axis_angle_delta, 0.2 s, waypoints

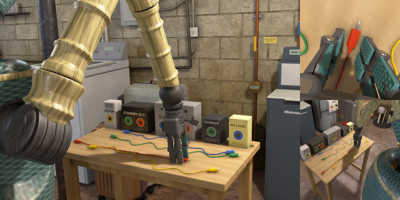R 606 -214 21, 2 -9 -100, -97 -24 0, 30. Camera -329 -994 507, 70 68 -22, 69 -72 -5

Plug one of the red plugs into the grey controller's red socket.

position: 0.0 0.0 0.0; rotation: 0.26 0.36 -0.90 0.9; gripper: 0.0
